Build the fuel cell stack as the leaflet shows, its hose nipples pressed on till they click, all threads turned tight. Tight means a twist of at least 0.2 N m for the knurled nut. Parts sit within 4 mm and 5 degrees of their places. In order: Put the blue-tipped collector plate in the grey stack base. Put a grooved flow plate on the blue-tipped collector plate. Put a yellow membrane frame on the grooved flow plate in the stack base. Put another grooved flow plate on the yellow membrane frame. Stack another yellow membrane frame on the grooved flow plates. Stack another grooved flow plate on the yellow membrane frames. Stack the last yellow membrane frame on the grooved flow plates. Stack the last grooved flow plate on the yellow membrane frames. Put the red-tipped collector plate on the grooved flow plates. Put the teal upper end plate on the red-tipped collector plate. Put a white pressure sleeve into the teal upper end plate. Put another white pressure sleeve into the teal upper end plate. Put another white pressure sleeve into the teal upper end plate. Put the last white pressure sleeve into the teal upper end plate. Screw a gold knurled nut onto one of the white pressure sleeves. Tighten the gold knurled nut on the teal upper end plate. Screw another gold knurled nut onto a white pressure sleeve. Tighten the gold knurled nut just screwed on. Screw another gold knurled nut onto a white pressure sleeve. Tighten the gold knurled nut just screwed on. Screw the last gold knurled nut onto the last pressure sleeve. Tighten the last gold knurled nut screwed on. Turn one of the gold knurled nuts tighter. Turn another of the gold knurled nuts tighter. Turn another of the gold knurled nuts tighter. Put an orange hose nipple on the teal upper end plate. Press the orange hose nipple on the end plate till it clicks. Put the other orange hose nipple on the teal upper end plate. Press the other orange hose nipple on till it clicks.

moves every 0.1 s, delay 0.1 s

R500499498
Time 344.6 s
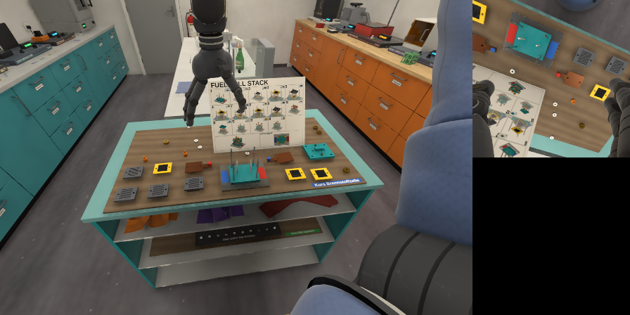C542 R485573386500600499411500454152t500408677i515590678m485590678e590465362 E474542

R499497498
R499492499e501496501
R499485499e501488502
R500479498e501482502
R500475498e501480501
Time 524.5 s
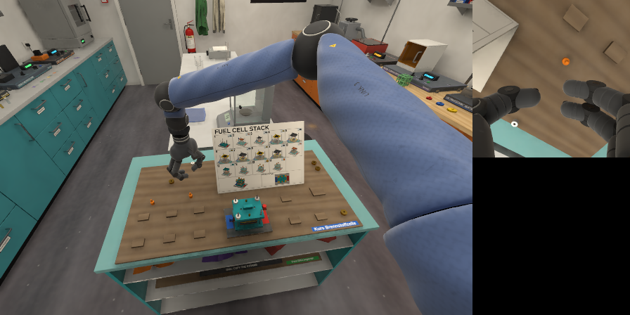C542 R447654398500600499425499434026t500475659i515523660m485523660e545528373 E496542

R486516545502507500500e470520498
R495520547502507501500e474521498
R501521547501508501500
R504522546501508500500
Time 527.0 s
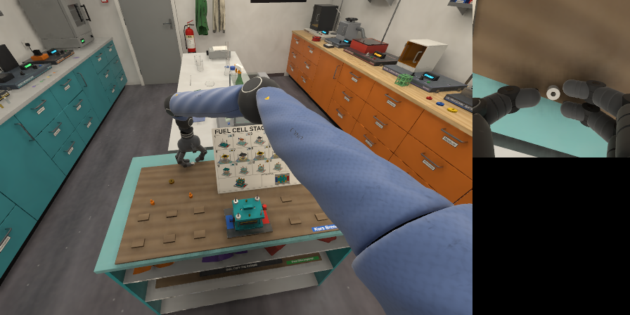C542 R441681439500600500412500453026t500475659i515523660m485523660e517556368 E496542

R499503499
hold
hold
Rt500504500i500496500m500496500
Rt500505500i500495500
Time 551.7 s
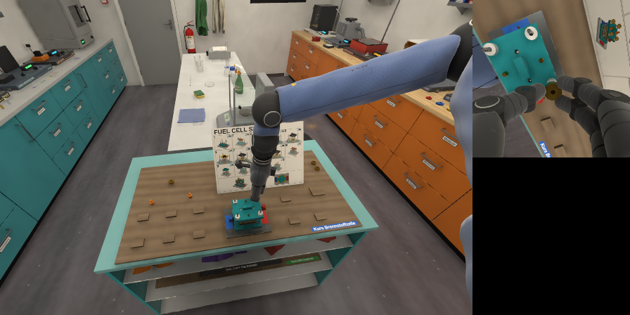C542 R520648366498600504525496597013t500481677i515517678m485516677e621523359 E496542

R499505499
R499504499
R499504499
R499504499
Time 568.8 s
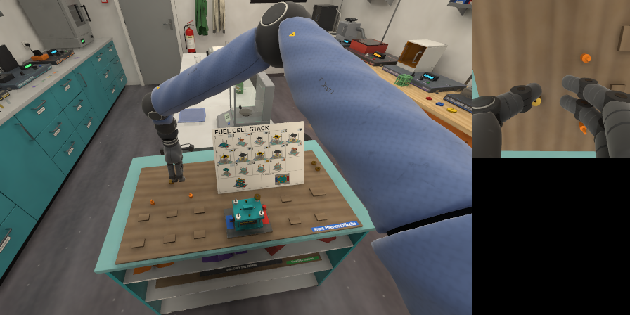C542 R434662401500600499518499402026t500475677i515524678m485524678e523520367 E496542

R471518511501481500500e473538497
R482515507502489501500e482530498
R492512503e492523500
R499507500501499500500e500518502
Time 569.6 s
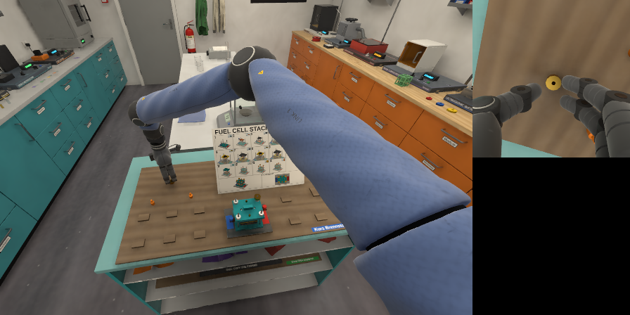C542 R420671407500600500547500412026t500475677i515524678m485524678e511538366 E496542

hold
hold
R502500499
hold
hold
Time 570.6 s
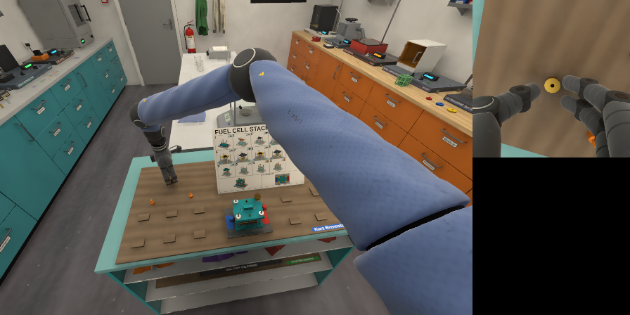C542 R420673407500600500547500412029t500473677i515525678m485525678e511539367 E496542

R499509499
R500507498
hold
hold
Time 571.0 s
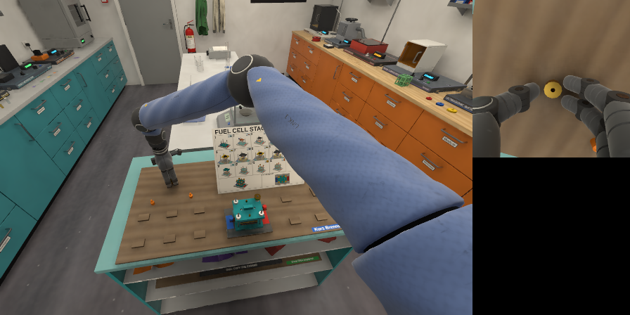C542 R420678406500600500547500412031t500473677i515526678m485526678e511542366 E496542

R500499499
hold
Rt500505500i500496500m500495500
R500499500t500506500i500495500
Ri500495500m500495500
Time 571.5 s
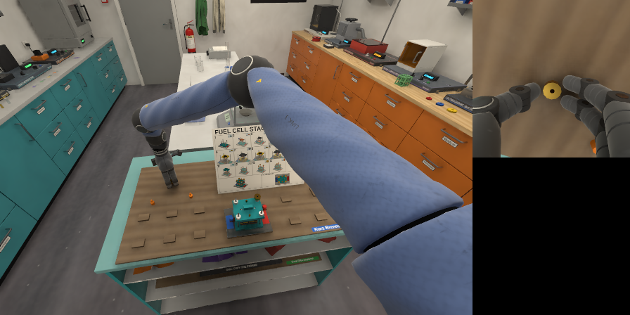C542 R420678406500600500547500412027t500475677i515524678m485524678e511543366 E496542

R500499500t500506500i500495500m500494500
Rt500506500i500495500
Rt500503500i500499500m500494500
Rt500502499i500499499m500498499
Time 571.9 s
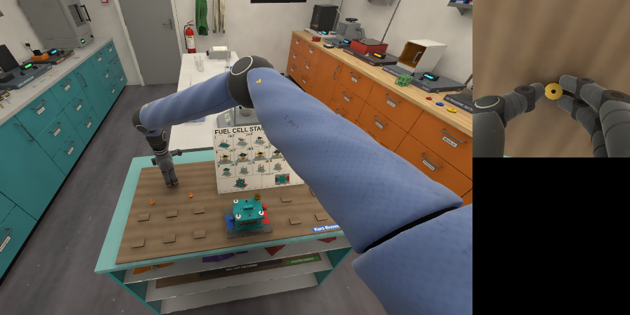C542 R420678407500600500547500412017t500480677i515520679m485519679e510543366 E496542

Rt500505498i500496499m500496499
R500500499t500508497i500494498m500495498
Rt500509497i500493498m500493498
hold
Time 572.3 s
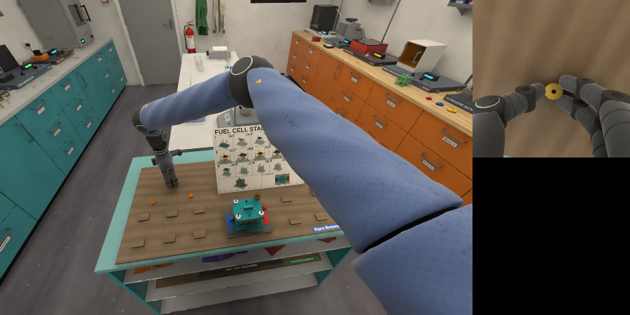C542 R420678407500600500547500412016t500481677i515520678m485519679e510543366 E496542

Ri500493498
Rt500508497
hold
R500499499
R500495499
R501490498
R507484493500495500500
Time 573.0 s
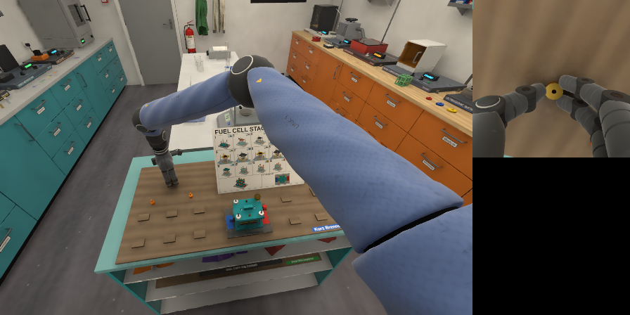C542 R421677407500600500547500412015t500481677i515520678m485519679e511543366 E496542

R515480487500489500500
R524478481500483500500e526470505
R532477476500477500500
R537477473500471500500
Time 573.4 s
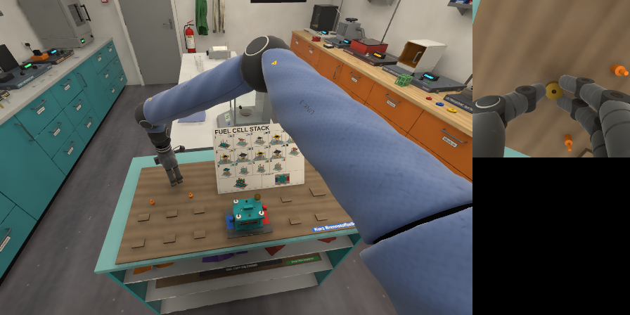C542 R428670401500600500563500422015t500481677i515520678m485518679e518533368 E496542

R539478471499467500500
R539479470499465499500
R539478470499464499500
R539478470499464499500e528461493
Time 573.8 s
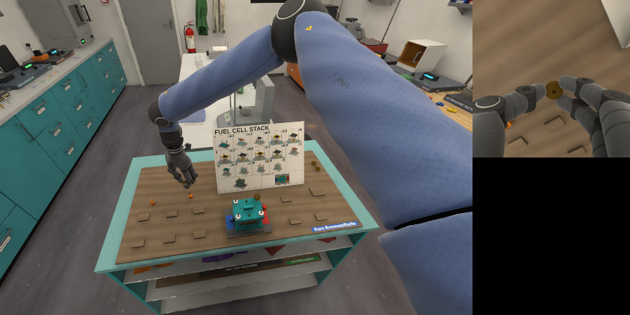C542 R444661389499600501592501460015t500481677i515520678m485518679e533517369 E496542

R539478470499464499500
R539478469499464499500
R539478470499464499500
R539479470499464499500
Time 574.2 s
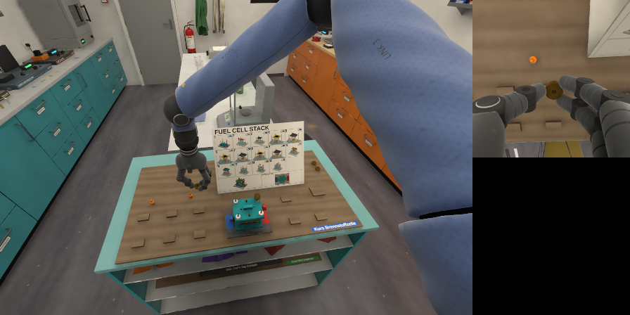C542 R462652377499600501599501512015t500481677i515520678m485518679e546499366 E496542

R539480470499464499500e533476490
R540483469499464499500e539485493
R541486469499464499500e536486492
R541490469500464499500e534485491
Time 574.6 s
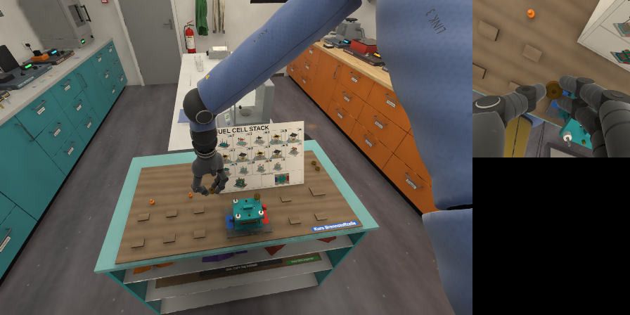C542 R479644365499600500580501560015t500481677i515520678m485518679e561488362 E496542

R541493468500464499500e541500496
R539497468500464498500e541505498
R538500471499465498500e532501495
R531502476499469499500e522497494
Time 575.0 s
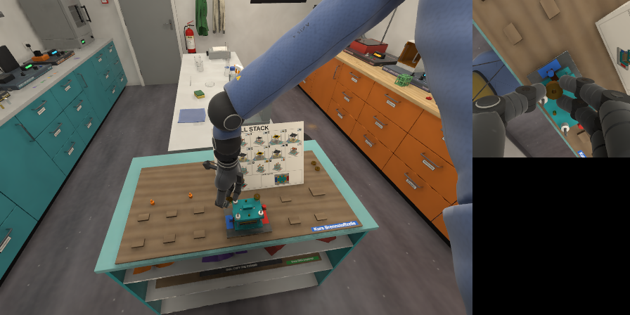C542 R496642353500600501538500592015t500481677i515520678m485518679e577485359 E496542

R523504480500474499500
R513506487500480499500
R505507494499486499500
R501504499499492499500
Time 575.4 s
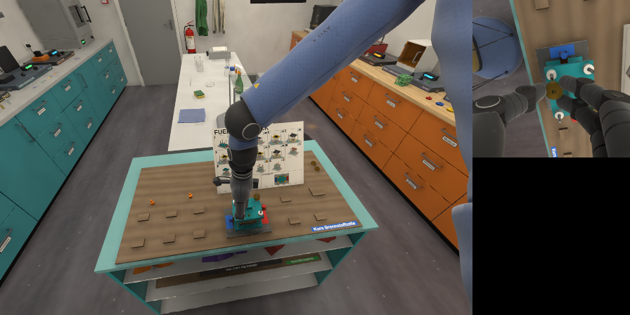C542 R505645346500600500504500600015t500481677i515520678m485518679e583484358 E496542

hold
hold
R499499498
hold
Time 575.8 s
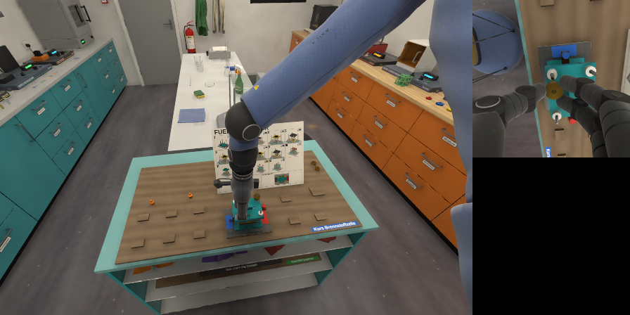C542 R505646346500600500499500600015t500481677i515520678m485518679e583485358 E496542

hold
R498499499
hold
hold
hold
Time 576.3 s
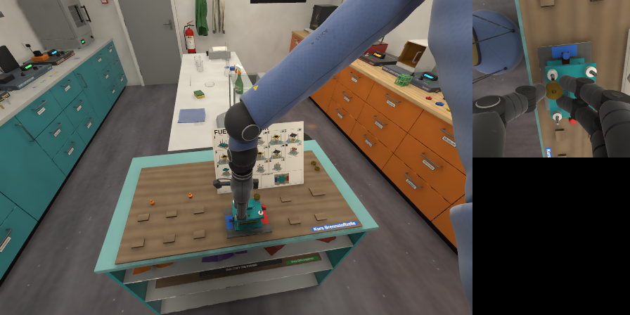C542 R505646346500600500499500600015t500481677i515520678m485518679e583485358 E496542

R497499498
R495499498
R493499498
R493500498
R494501498
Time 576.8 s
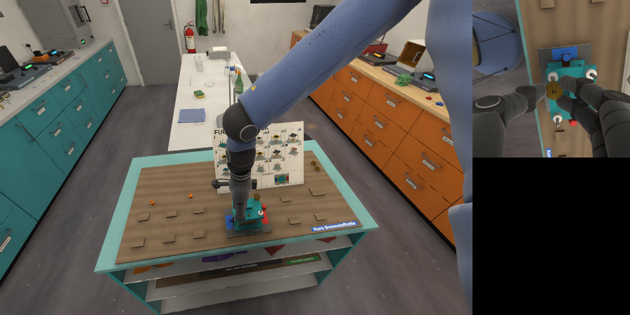C542 R504646346500600500499500600015t500481677i515520678m485518679e581485359 E496542

R496501499
R498501499
R499503499
R499504499
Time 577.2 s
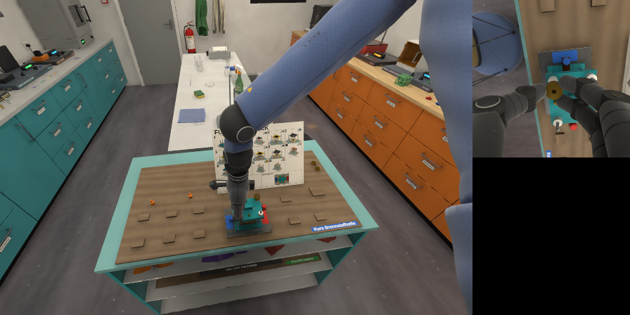C542 R502647345500600499499501600015t500481677i515520678m485518679e580486359 E496542

R499505499
R499505499
R499505499t500507497i500492497m500493497e499504502
R499504499
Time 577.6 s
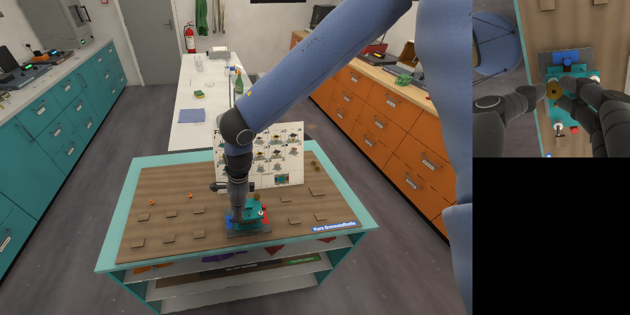C542 R502650345500600500499500600015t500481677i515520678m485518679e579488361 E496542

R499504499
R499505499
R499505499
R499504499
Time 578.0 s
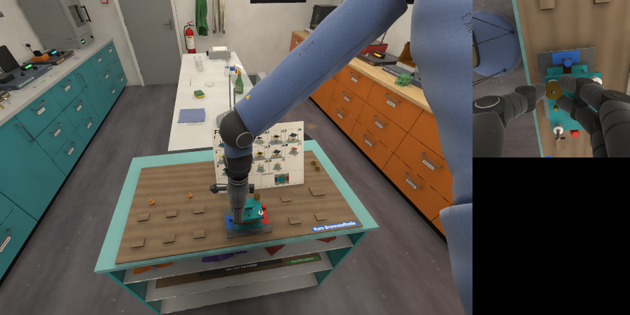C542 R502652346500600500499500600015t500481677i515519678m485518678e578489361 E496542

R499498499
hold
hold
hold
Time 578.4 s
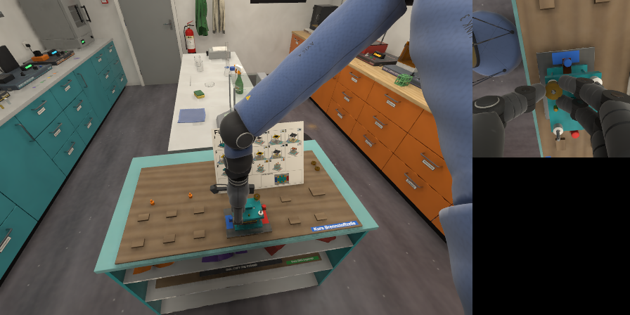C542 R502652346500600500499500600015t500481676i515519678m485518678e578490362 E496542

hold
hold
R498498498501509500500
R498499498501519500500
R498499499500532501500e507507502
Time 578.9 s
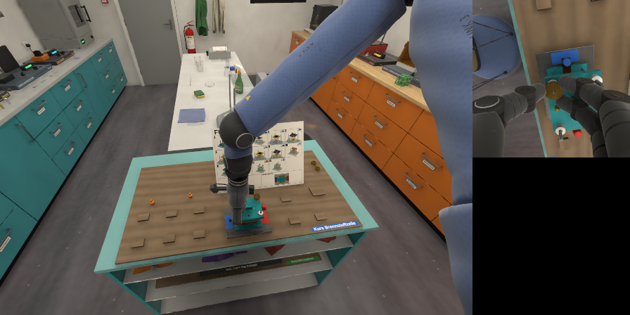C542 R502652346500600500508500600015t500481676i515519678m485518678e578490361 E496542

R498498499500543501500
R498499499500549501500
R498499499500551500500e508510503
R498499500500551500500
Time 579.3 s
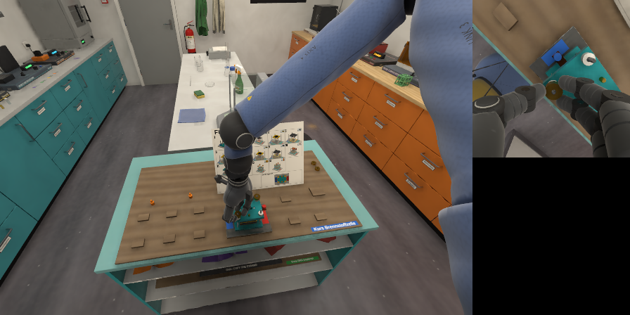C542 R502652346500600500565500576015t500481676i515519678m485518678e581493363 E496542

R498499500500550500500e507510503
R499498500500550501500e510510502
R499499500500550501500
R499499499500550500500e508509502
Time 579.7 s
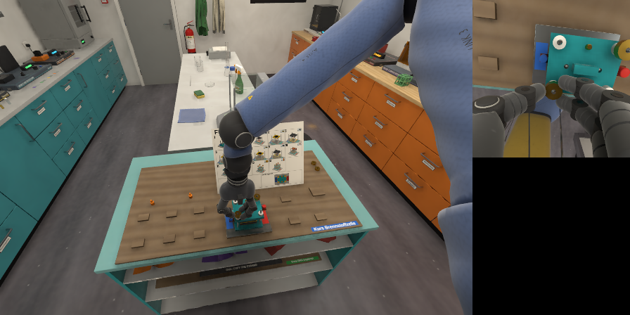C542 R502652346500600500599500513015t500481677i515519678m485518678e583497364 E496542

R500499499500550500500
R500499499500550500500e507508502
R500499499500550500500
R500499499500550500500e507509502
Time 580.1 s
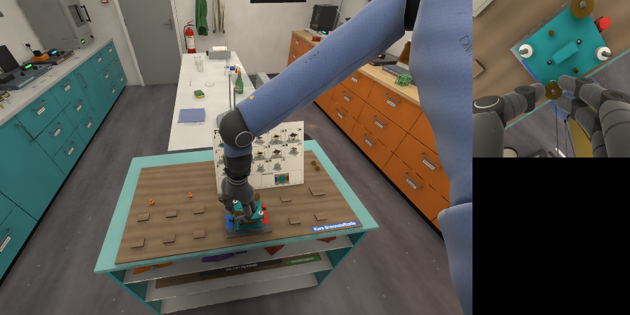C542 R502652347500600500582500443015t500480677i515518678m485517678e586500364 E496542

R500499499500551500500
R500499499500551500500e509510502
R500499499500550501500e509509501
R501499498500550501500
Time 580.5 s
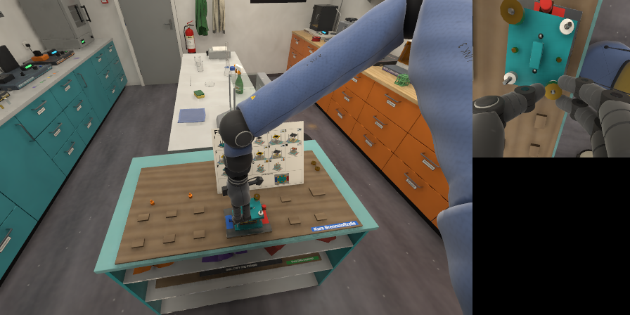C542 R502652347500600500523500403015t500480677i515518677m485517678e588504365 E496542

R501499498500550500500e508509501
R500499498500550500500
R500499498500550500500i500495499m500495499e506508501
R500499497500550500500
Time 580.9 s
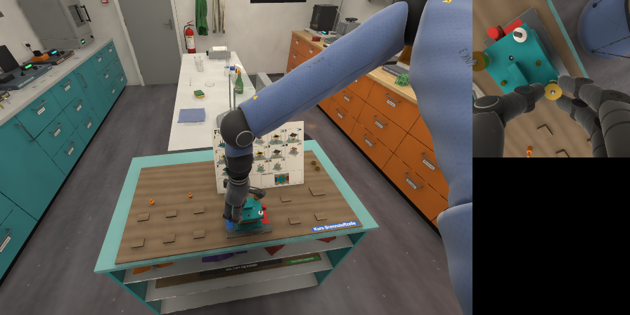C542 R502652347500600500452500412015t500480677i515518677m485517678e591507366 E496542

R500499497500549500500e507509502
R500499497500549501500e508508501
R500499497500549501500
R499499497500548500500e505508501
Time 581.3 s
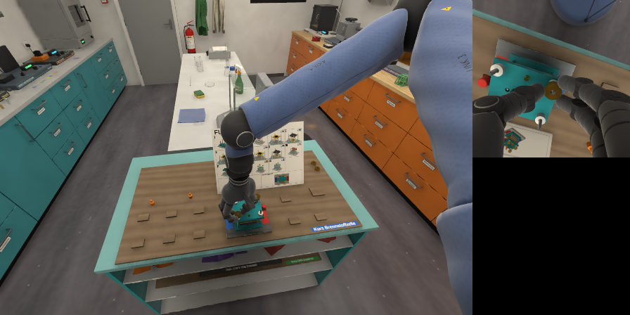C542 R503652346500600500406500466015t500480677i515518678m485518678e592510366 E496542

R499499497499548500500
R499499497500548500500e506508501
R499499497500548501500
R498499497500548501500e505506500
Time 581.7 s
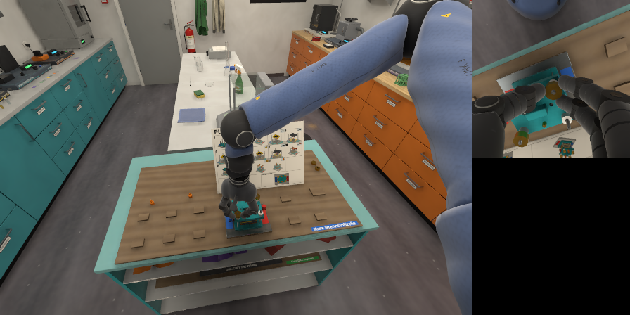C542 R503652346500600500406500535015t500481677i515519678m485518678e594513367 E496542

R498499497500547500500
R498499497500534500500
R498499498500515500500
hold
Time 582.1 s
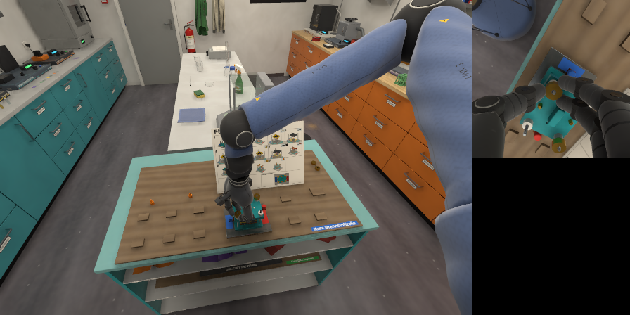C542 R503652346500600500440500580015t500481676i515519678m485518678e595515367 E496542

R499499498500500500500
hold
Rt500507498i500494498
Rt500503499i500497499m500497499
Rt500499500i500501500m500501500
Rt500498500i500502500m500502500
Rt500497500i500503500m500503500
Rt500497500i500503500m500503500
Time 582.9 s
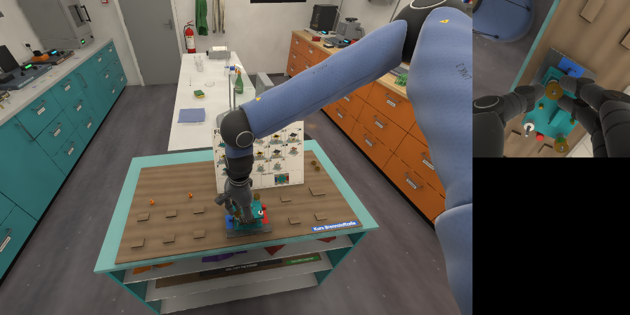C542 R503652345500600500441500581018t500480677i515520678m485520679e595515367 E496542

hold
Ri500501500
hold
R499497500500495500500
R499496500500488500500t500499500
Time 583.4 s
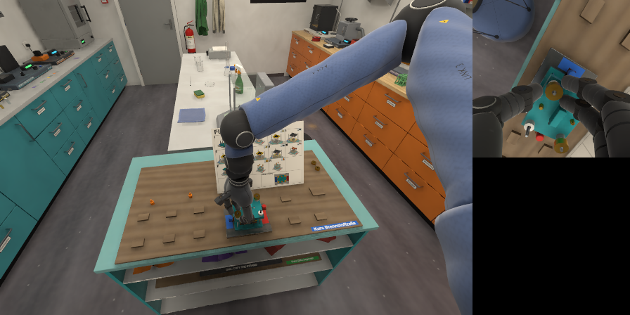C542 R503652345500600500440500580024t500477677i515523678m485523679e595515367 E496542

R499495499500475499500e501494499
R499494499500462499500e499490498
R499494500500454499500e500491498
R499496500500451500500e502493497
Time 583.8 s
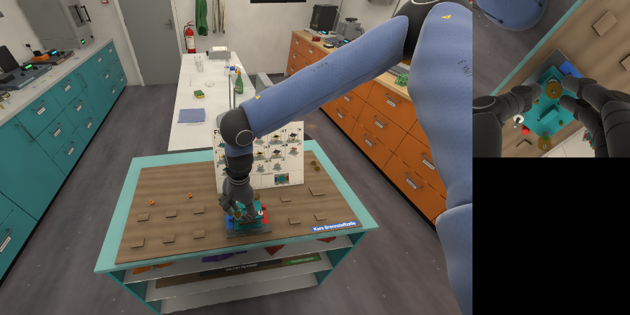C542 R503651346500600500417500555025t500476677i515523678m485523679e594513367 E496542

R499497499500450500500e501493497
R499498499500451500500
R499498500500451499500e499495499
R499499500501451499500
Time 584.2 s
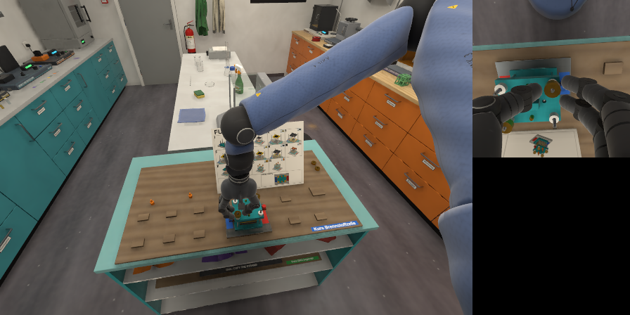C542 R503649346500600500401500487025t500476677i515523678m485523679e594509366 E496542

R498499499501451500500e497494498
R498500499500451500500
R498499500500451499500e498494499
R499499499500451499500
